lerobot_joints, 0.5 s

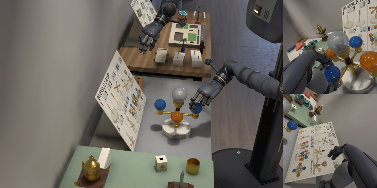R joints 95 62 -122 113 21 -23 58, 559 -230 1072, 34 0 -94, 75 61 27, 66, tips 15 6 124, 24 87 126, 6 87 126, -10 40 66, -21 39 59. L joints 38 33 -88 114 -16 -94 112, 462 114 946, 36 -2 -93, -85 -43 -32, 43, tips 16 -17 124, 25 -75 125, 5 -75 125, -10 -42 56, -22 -42 51. Torso joints 865. Camera 1175 1263 1864, -31 -78 -54, -93 36 2
{"right_j1.pos": 94.9, "right_j2.pos": 62.5, "right_j3.pos": -122.1, "right_j4.pos": 112.7, "right_j5.pos": 21.2, "right_j6.pos": -23.3, "right_j7.pos": 57.9, "right_grip.pos": 69, "right_thumb_x.pos": 15.0, "right_thumb_y.pos": 6.2, "right_thumb_z.pos": 124.5, "right_index_x.pos": 23.8, "right_index_y.pos": 87.2, "right_index_z.pos": 125.5, "right_middle_x.pos": 6.2, "right_middle_y.pos": 87.2, "right_middle_z.pos": 125.7, "right_ring_x.pos": -9.8, "right_ring_y.pos": 40.3, "right_ring_z.pos": 66.1, "right_little_x.pos": -21.4, "right_little_y.pos": 39.0, "right_little_z.pos": 59.5, "left_j1.pos": 38.0, "left_j2.pos": 33.3, "left_j3.pos": -87.6, "left_j4.pos": 113.9, "left_j5.pos": -15.7, "left_j6.pos": -94.5, "left_j7.pos": 111.9, "left_grip.pos": 45, "left_thumb_x.pos": 15.5, "left_thumb_y.pos": -17.1, "left_thumb_z.pos": 124.2, "left_index_x.pos": 24.7, "left_index_y.pos": -74.7, "left_index_z.pos": 125.2, "left_middle_x.pos": 5.3, "left_middle_y.pos": -75.2, "left_middle_z.pos": 124.9, "left_ring_x.pos": -10.0, "left_ring_y.pos": -42.2, "left_ring_z.pos": 56.1, "left_little_x.pos": -21.9, "left_little_y.pos": -41.9, "left_little_z.pos": 50.5, "t1.pos": 865.1}

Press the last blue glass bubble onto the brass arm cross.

{"right_j1.pos": 95.2, "right_j2.pos": 62.3, "right_j3.pos": -122.3, "right_j4.pos": 112.4, "right_j5.pos": 21.6, "right_j6.pos": -23.2, "right_j7.pos": 57.8, "right_grip.pos": 69, "right_thumb_x.pos": 15.1, "right_thumb_y.pos": 6.0, "right_thumb_z.pos": 124.3, "right_index_x.pos": 23.8, "right_index_y.pos": 87.4, "right_index_z.pos": 125.5, "right_middle_x.pos": 6.2, "right_middle_y.pos": 87.5, "right_middle_z.pos": 125.8, "right_ring_x.pos": -9.8, "right_ring_y.pos": 40.4, "right_ring_z.pos": 66.1, "right_little_x.pos": -21.1, "right_little_y.pos": 39.5, "right_little_z.pos": 59.1, "left_j1.pos": 37.5, "left_j2.pos": 33.1, "left_j3.pos": -87.2, "left_j4.pos": 113.5, "left_j5.pos": -16.1, "left_j6.pos": -94.2, "left_j7.pos": 111.8, "left_grip.pos": 29, "left_thumb_x.pos": 18.5, "left_thumb_y.pos": -56.0, "left_thumb_z.pos": 111.2, "left_index_x.pos": 22.2, "left_index_y.pos": -53.9, "left_index_z.pos": 120.1, "left_middle_x.pos": 6.3, "left_middle_y.pos": -55.1, "left_middle_z.pos": 117.9, "left_ring_x.pos": -10.1, "left_ring_y.pos": -42.4, "left_ring_z.pos": 56.0, "left_little_x.pos": -21.4, "left_little_y.pos": -41.5, "left_little_z.pos": 50.8, "t1.pos": 864.1}
